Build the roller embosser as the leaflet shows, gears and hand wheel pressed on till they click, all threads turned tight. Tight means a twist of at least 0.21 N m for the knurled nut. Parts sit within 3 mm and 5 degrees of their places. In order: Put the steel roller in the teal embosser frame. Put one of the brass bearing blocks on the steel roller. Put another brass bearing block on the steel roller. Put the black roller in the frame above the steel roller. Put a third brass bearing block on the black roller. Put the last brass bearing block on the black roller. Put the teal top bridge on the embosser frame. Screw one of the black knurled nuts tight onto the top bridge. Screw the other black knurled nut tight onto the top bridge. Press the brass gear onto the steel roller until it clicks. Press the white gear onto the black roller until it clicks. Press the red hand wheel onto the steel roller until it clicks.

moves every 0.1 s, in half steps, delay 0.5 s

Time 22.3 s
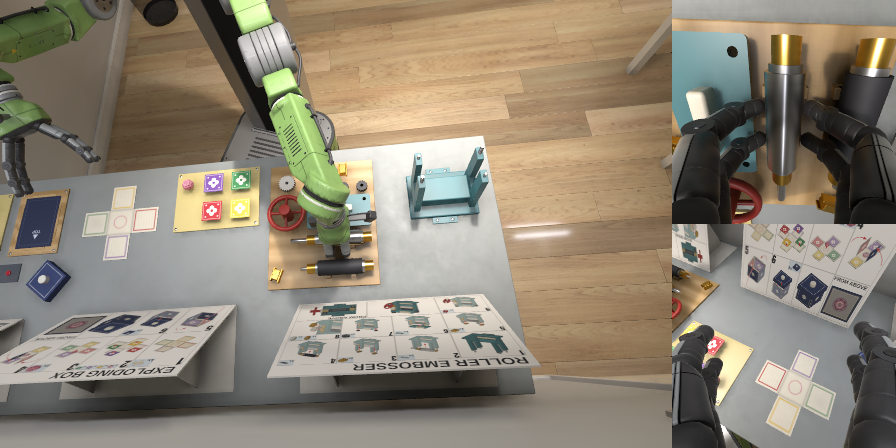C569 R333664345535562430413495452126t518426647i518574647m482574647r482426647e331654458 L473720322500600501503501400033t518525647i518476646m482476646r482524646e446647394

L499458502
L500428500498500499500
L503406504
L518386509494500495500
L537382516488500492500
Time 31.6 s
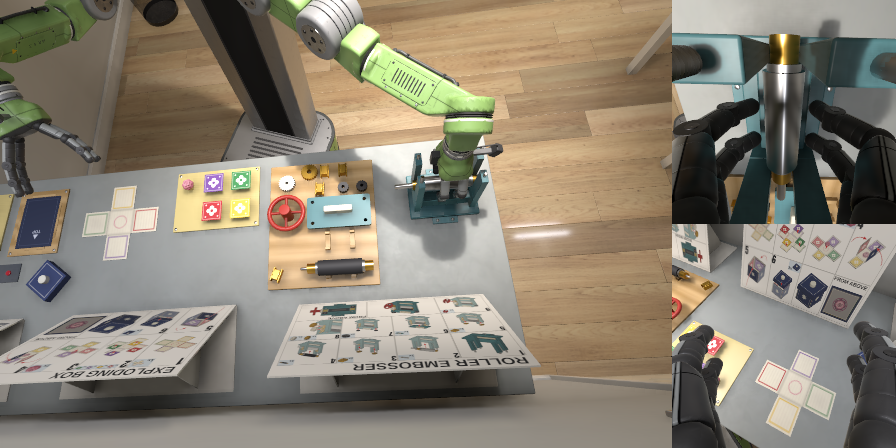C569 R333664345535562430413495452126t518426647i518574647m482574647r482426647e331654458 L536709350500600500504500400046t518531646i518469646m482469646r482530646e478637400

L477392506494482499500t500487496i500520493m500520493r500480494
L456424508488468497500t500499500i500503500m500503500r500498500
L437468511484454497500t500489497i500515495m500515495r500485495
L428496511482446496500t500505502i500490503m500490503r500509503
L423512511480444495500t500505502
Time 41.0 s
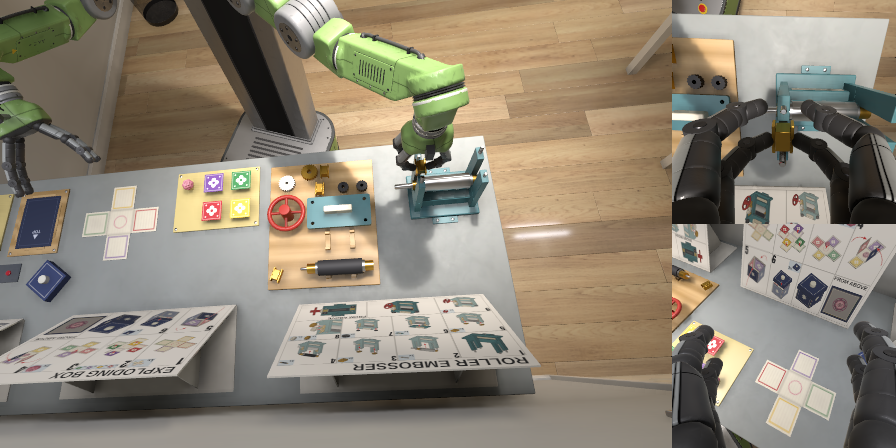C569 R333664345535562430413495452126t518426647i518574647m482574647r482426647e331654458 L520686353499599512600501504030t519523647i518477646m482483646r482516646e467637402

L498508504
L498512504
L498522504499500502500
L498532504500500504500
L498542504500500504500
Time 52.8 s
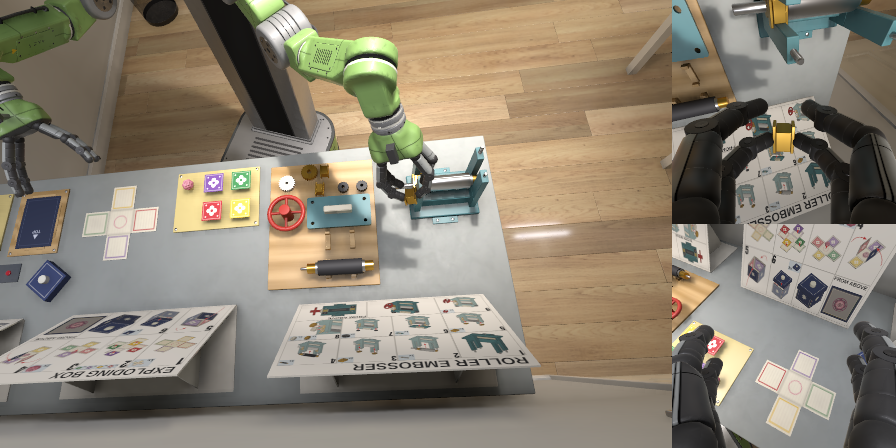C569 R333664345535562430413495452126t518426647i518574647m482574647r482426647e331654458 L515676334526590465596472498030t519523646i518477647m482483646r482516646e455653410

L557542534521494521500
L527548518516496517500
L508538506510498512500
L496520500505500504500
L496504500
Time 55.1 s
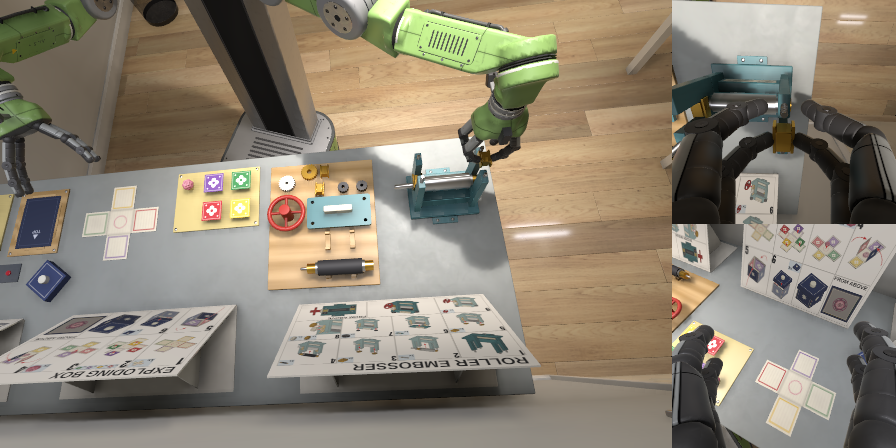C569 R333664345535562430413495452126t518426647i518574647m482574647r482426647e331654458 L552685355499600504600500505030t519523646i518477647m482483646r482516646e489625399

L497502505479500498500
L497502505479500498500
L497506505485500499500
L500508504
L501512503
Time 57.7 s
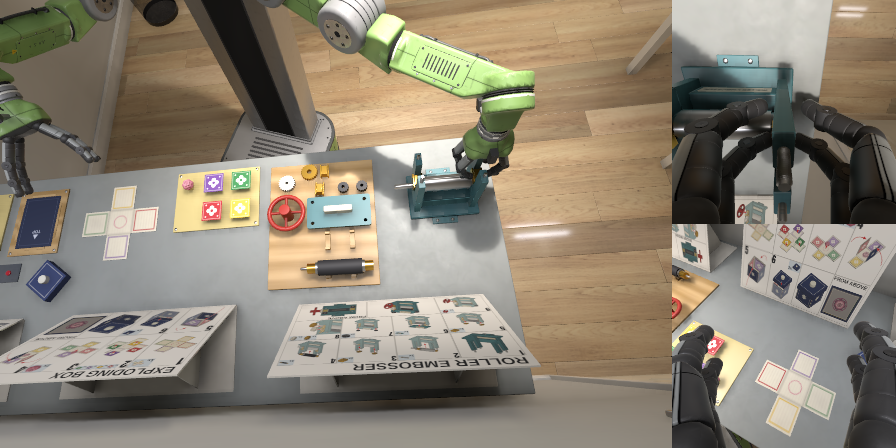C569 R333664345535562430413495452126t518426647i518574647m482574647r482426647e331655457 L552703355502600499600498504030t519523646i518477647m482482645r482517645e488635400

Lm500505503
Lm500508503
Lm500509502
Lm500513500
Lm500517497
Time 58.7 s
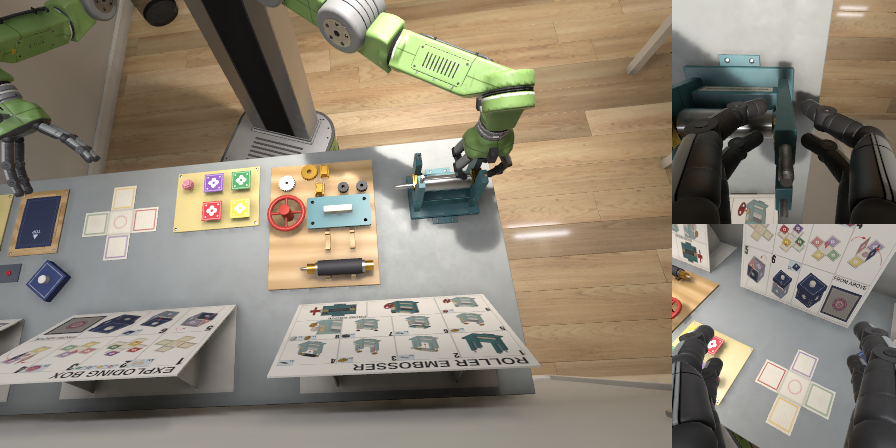C569 R332664345535562430413495452126t518426647i518574647m482574647r482426647e331655457 L552703355502600499600498504030t519523646i518477647m482471648r482526646e488635400

Lm500486502
L498496504t500504500i500496499m500496504r500502501
L496480503t500509500i500491499m500493504r500507501
L496460503i500491500m500494504
L499428502t500505500m500496501
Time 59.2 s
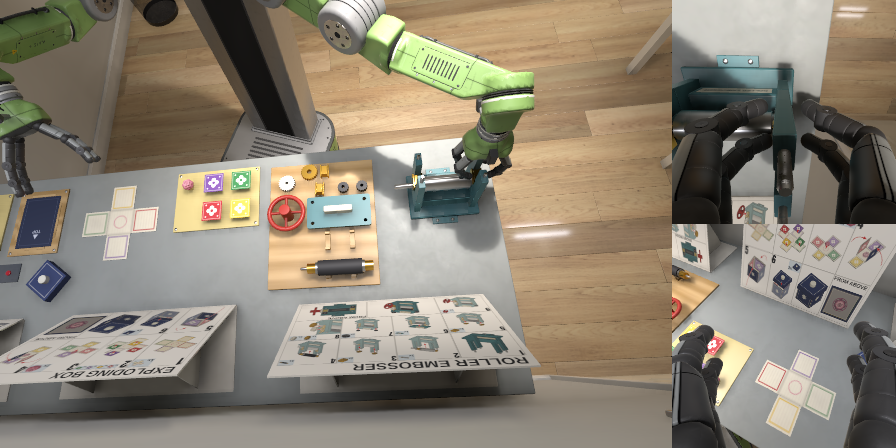C569 R333664345535562430413495452126t518426647i518574647m482574647r482426647e331655457 L552704355502600499600498504030t519523646i518477647m482480643r482526646e488635400

L499402502m500500499
L496382500500502500500m500501499
L487374494496506498500
L461404474492520489500
L432448453486538480500
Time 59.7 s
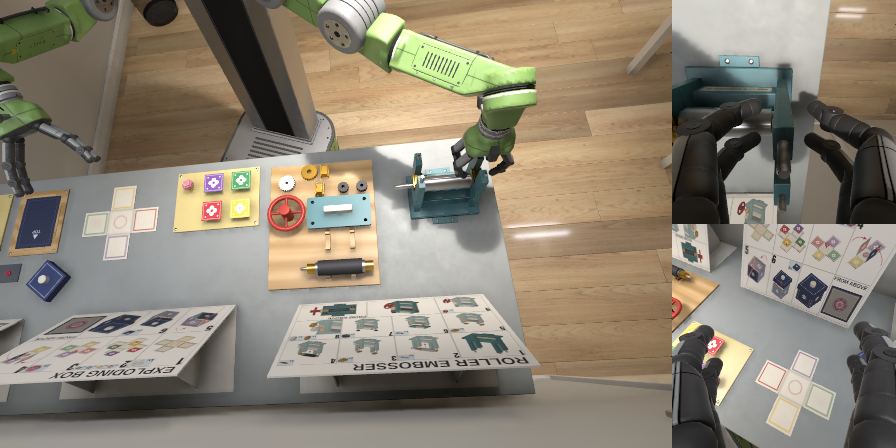C569 R333664345535562430413495452126t518426647i518574647m482574647r482426647e331655457 L552700355502600499600498504045t518531646i518470646m482467647r482531646e488635400

L412482439484548474500
L409494435482550473500
L406500436484554474500
L404504437485556475500
L400506436490556480500
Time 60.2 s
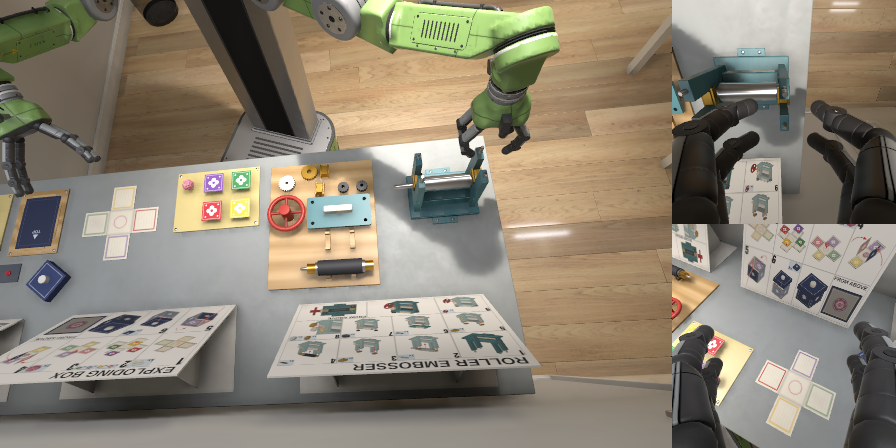C569 R333664345535562430413495452126t518426647i518574647m482574647r482426647e331655457 L551675354505600497600495501049t518532646i518468647m482467647r482532647e485627400

L396508436496558485500
L393510437502560487500
L390512437504560491500
L391514440507560495500
L391516445510560498500
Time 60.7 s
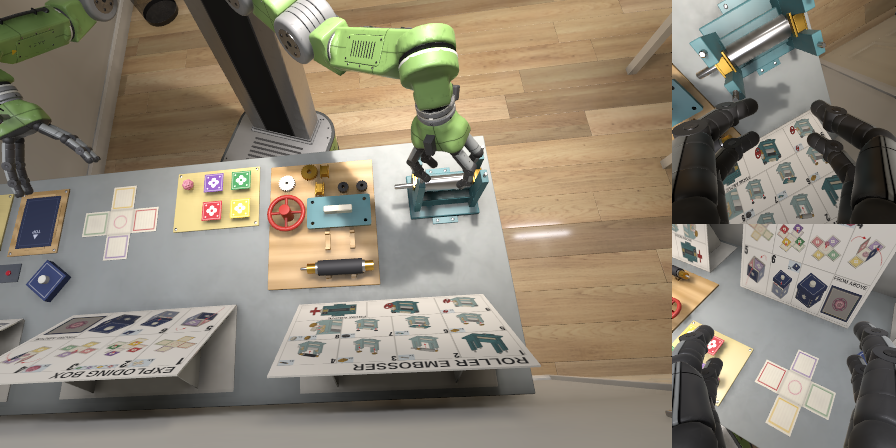C569 R333664345535562430413495452126t518426647i518574647m482574647r482426647e331655457 L527672335523594475584468457049t518532646i518468647m482467647r482532647e464643403

L392522447513558500500
L395530451515556501500
L411558459515548501500
L434590470513536502500e484506479
L462604486505522503500
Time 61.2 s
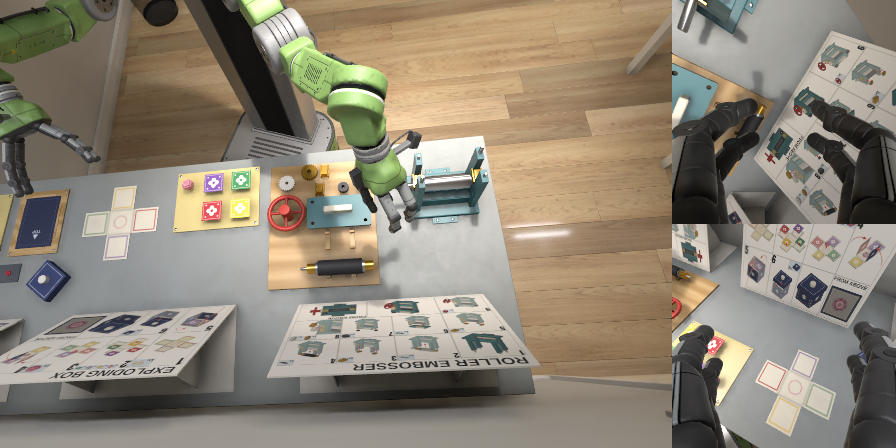C569 R333664345535562430413495452126t518426647i518574647m482574647r482426647e331655457 L502675319518592465552461424049t518532646i518468647m482467647r482532647e453647401

L484598497
L498576504
L502552505
L501526503
hold
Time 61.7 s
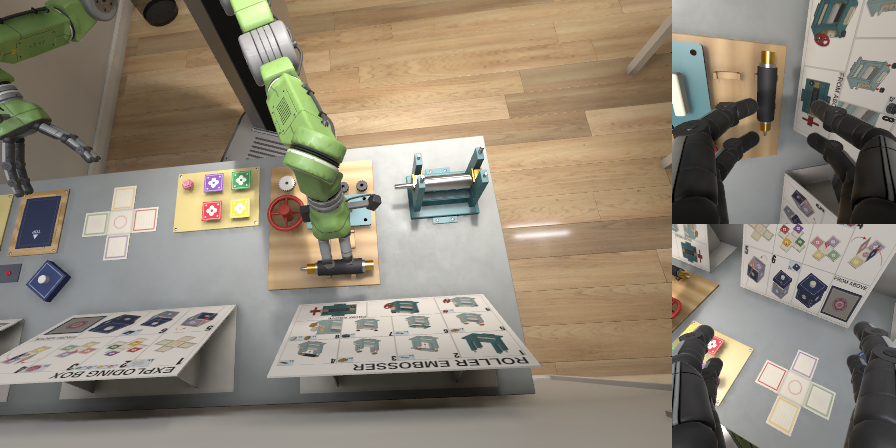C569 R333664345535562430413495452126t518426647i518574647m482574647r482426647e331655457 L475688306502597474507474404049t518532646i518468647m482467647r482532647e447646393

L499498502
hold
hold
hold
hold
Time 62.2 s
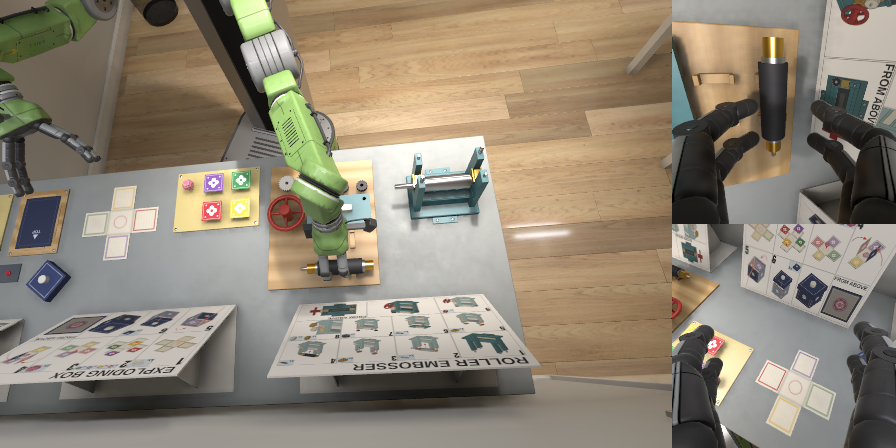C569 R333664345535562430413495452126t518426647i518574647m482574647r482426647e331655458 L473706305500597475503475403049t518532646i518467647m482467647r482532647e446651394

L501514507
L502532510501500498500
L500548509
L501552503
L500546500
L501532498
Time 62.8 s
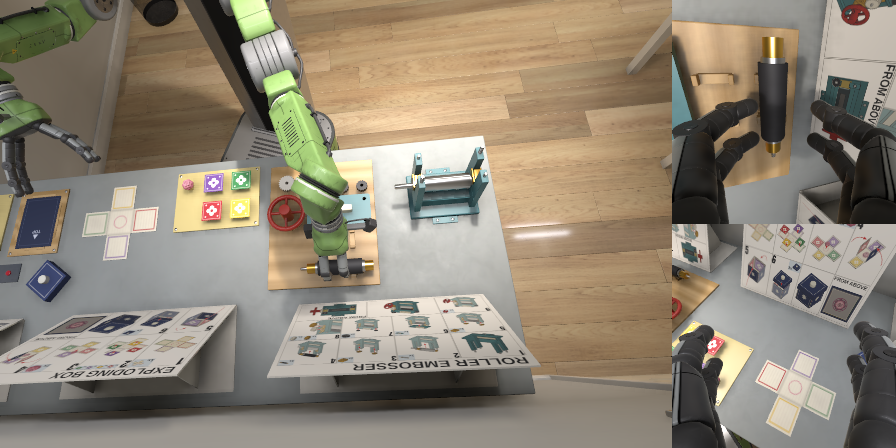C569 R333664345535562430413495452126t518426647i518574647m482574647r482426647e331655458 L473707305500597474503474404049t519532646i518467647m482467647r482532647e446651394

L498516499
hold
hold
hold
Lt500498500i500503500m500503500r500497500
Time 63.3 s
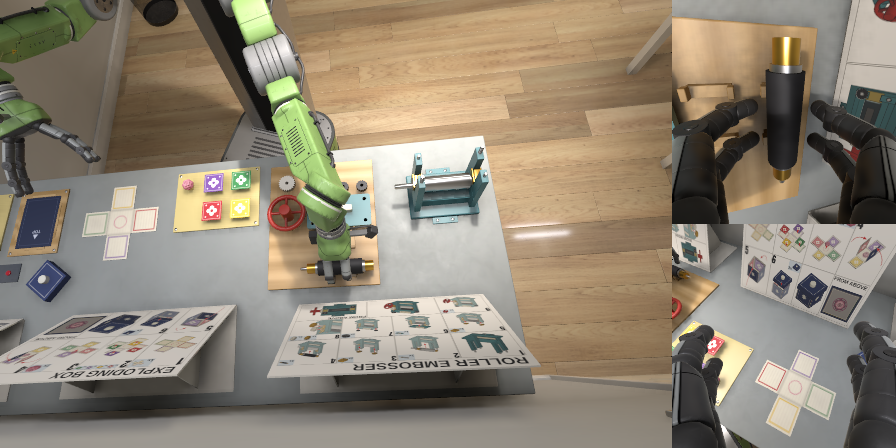C569 R333664345535562430413495452126t518426647i518574647m482574647r482426647e331655458 L473719306501597475503475403049t518532646i518467647m482467647r482532647e446654394

Lt500492500i500509500m500508500r500492500
Lt500488500i500512500m500512500r500488500
Lt500496500i500507499m500506499r500494499
Lt500487495i500521492m500520493r500480493
L499498502t500476489i500536482m500533484r500466484
Lt500469484i500543475m500542476r500457475
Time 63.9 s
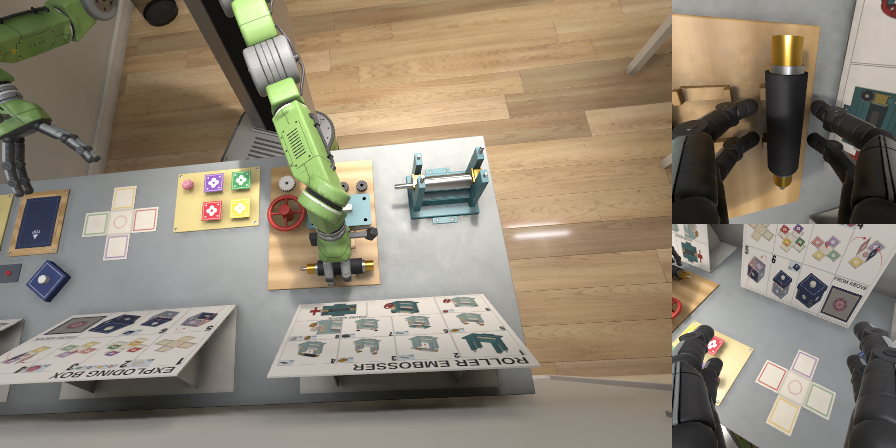C569 R333664345535562430413495452126t518426647i518574647m482574647r482426647e331655458 L473720305501597475503475403048t519532646i518468647m482468647r482532647e446655394

Lt500468484i500543475m500543475r500456474
Lt500471486i500540478m500540478r500460478
Lt500478491i500533485m500533485r500468485
Lt500479491i500531486m500531486r500470486
L501494503
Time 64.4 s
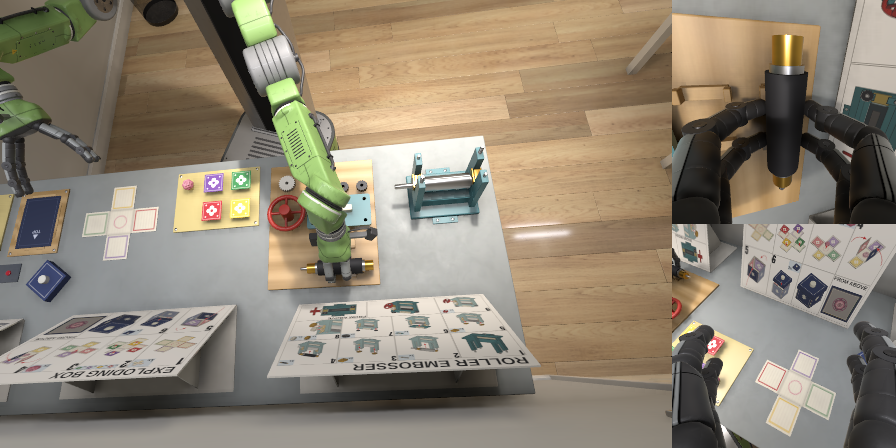C569 R333664345535562430413495452126t518426647i518574647m482574647r482426647e331655458 L473720305501597475503475403030t519523646i518477645m482477645r482523646e446655394

L501480503r500469486
L501458503t500477490i500533484m500533484r500467484
L500428500t500474488i500538481m500538481r500463481
L499406502t500471486i500542477m500542477r500459477
L500386504t500470484i500543475m500543475r500457475
L509376509499500497500
L538390523495500491500
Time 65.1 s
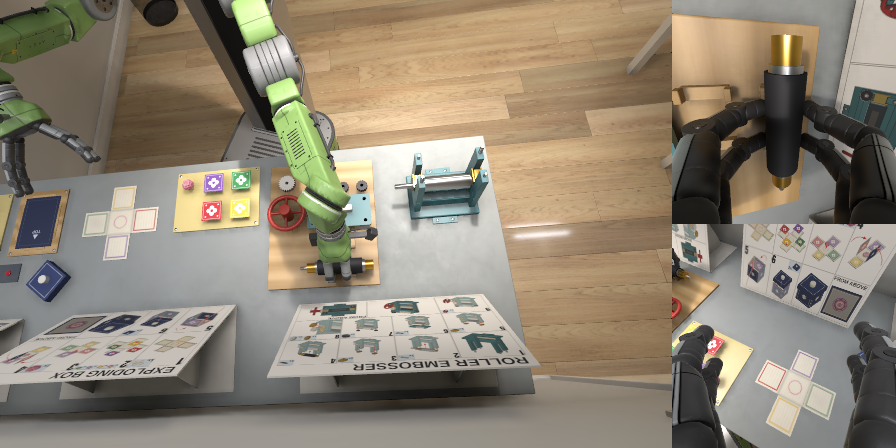C569 R333664345535562430413495452126t518426647i518574647m482574647r482426647e331655458 L473720305501597475503475403029t519523645i518477645m482477645r482522645e446655394

L570416543489498486500
L593438556487498480500
L601448563487496480500
L603456566491496482500
L603462568494498484500
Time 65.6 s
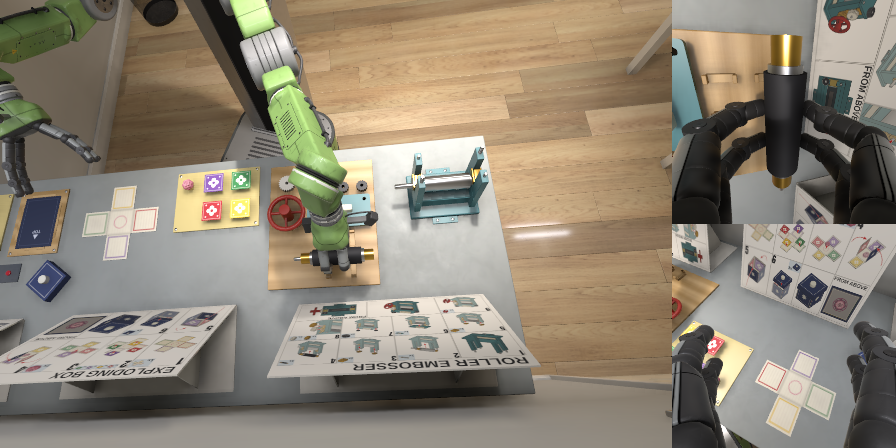C569 R333664345535562430413495452126t518426647i518574647m482574647r482426647e331655458 L474699306501597474503474403029t519522645i518477645m482477645r482522645e447649394

L602466570503498490500
L598470573512498497500
L597472579522498506500
L596476582528498511500
L592484581531498515500
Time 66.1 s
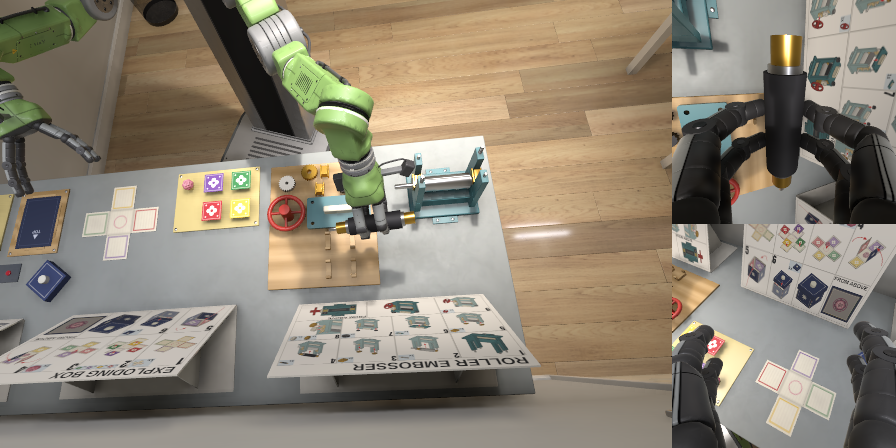C569 R333663345535562430413495452126t518426647i518574647m482574647r482426647e331655458 L497680319517592464500464407029t519522645i518477645m482477645r482522645e451649404

L584496574531498515500
L557524552527498518500
L528550529523498518500
L508554511515500514500
L501538503510500507500
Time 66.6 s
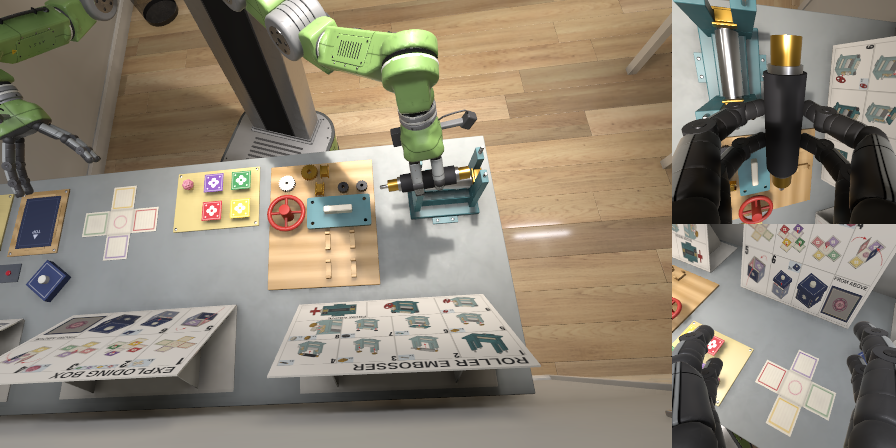C569 R333664345535562430413495452126t518426647i518574647m482574647r482426647e331655457 L523674338517596476501476403029t519522645i518477645m482477645r482522645e463641406

L497516501
L496502503500500500500
hold
hold
hold
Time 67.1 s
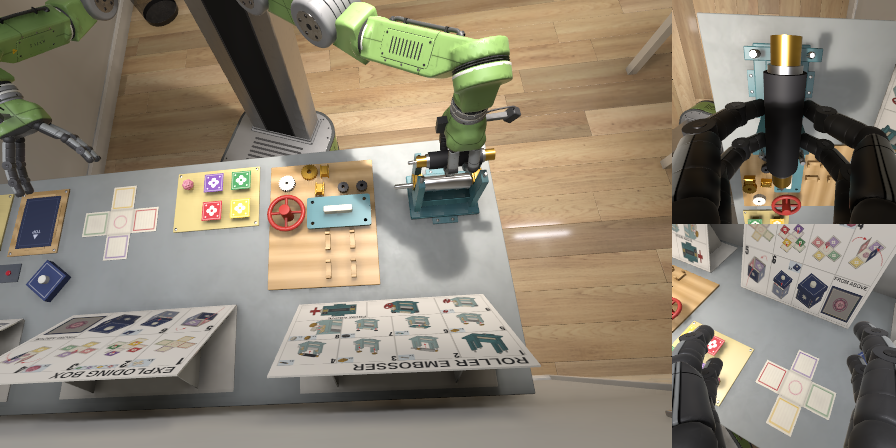C569 R333663345535562430413495452126t518426647i518574647m482574647r482426647e331655457 L536681350502600497504497400029t519522645i518477645m482477645r482522645e477631401

hold
hold
hold
L497500505500500496500
L497506505500500491500
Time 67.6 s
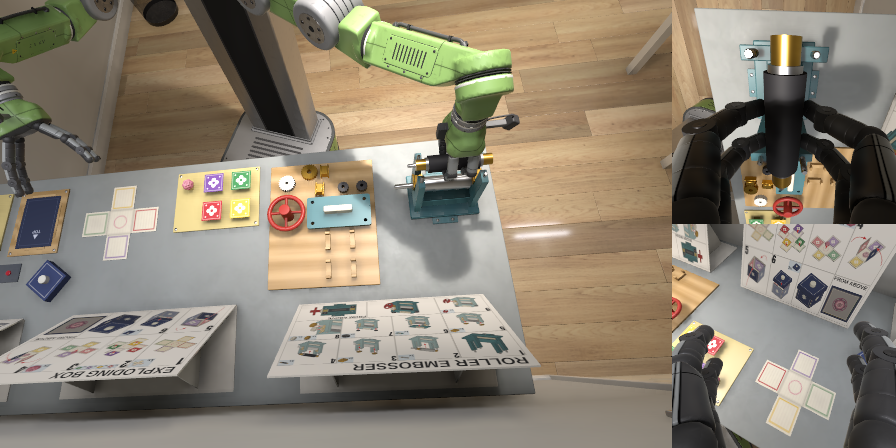C569 R333664345535562430413495452126t518426647i518574647m482574647r482426647e331655458 L536685350500600500504500400029t519522645i518477645m482477645r482522645e478631400

L496508505500500491500
L498504504500500491500
L498506504
L498510504
L496508503
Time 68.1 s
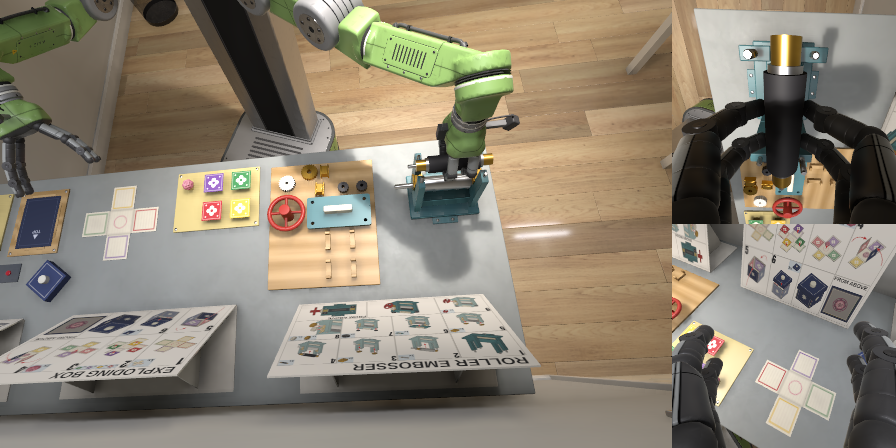C569 R333664345535562430413495452126t518426647i518574647m482574647r482426647e331655457 L536686350501600500504500400029t519522645i518477645m482477645r482522645e477632400

L495504502
L495504502
L496506503
L498512504501500503500
L501516503499500506500
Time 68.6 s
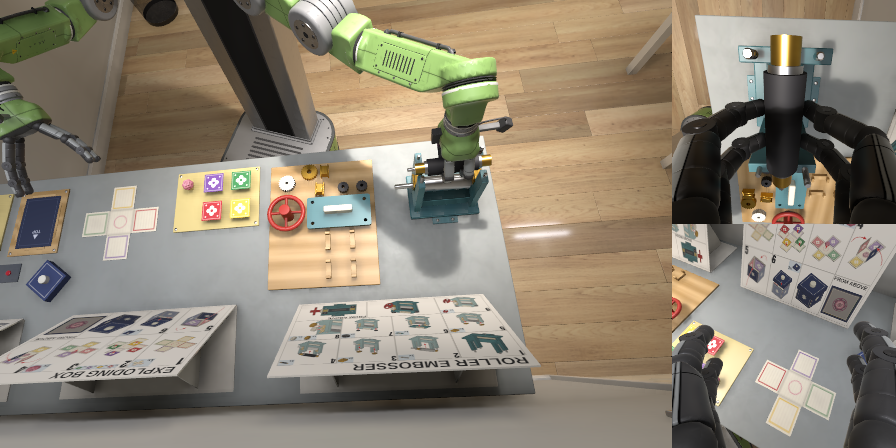C569 R333664345535562430413495452126t518426647i518574647m482574647r482426647e331655457 L536688350507600500504500400029t519522645i518477645m482477645r482522645e474636401

L501522503
L501524503e505504498
L500520504e501504498
L498512504e500502500
L496506503
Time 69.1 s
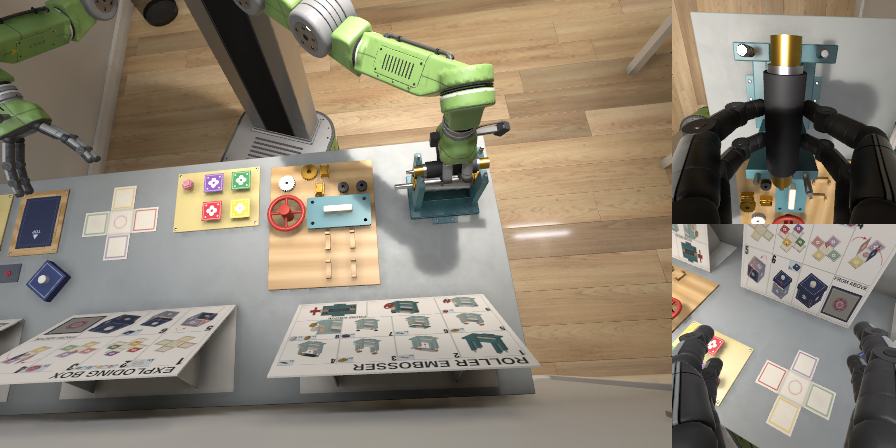C569 R333664345535562430413495452126t518426647i518574647m482574647r482426647e331655457 L536691350507600500504500400029t519522645i518477645m482477645r482522645e474637401

L495500502
L496498503500500504500
L496500503500500509500
L498500504
L500498504
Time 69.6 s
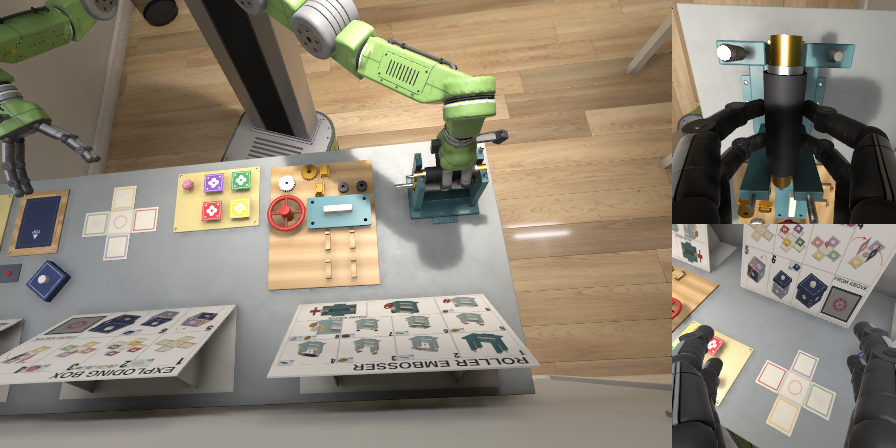C569 R333664345535562430413495452126t518426647i518574647m482574647r482426647e331655458 L536698350504600500504500400029t519522645i518477645m482477645r482522645e475638401

hold
hold
hold
hold
L499498502t500484494i500524491m500525490r500476490
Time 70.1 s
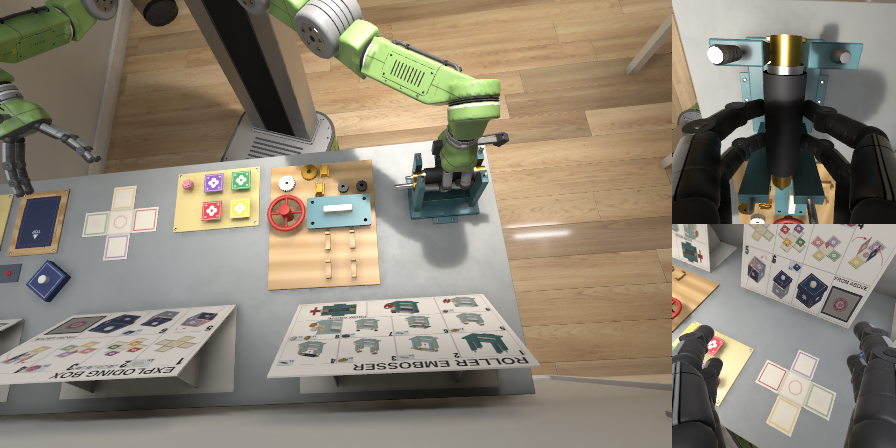C569 R333664345535562430413495452126t518426647i518574647m482574647r482426647e331655458 L536699350500600500504500400029t519522645i518477645m482477645r482522645e477637400

Lt500501500i500501500m500501500r500499500
L499496502i500499500m500499500r500501500
Lt500501500i500499500m500499500r500501500
Lt500501500i500499500m500499500r500501500
L498496504t500502500i500499500m500499500r500502500
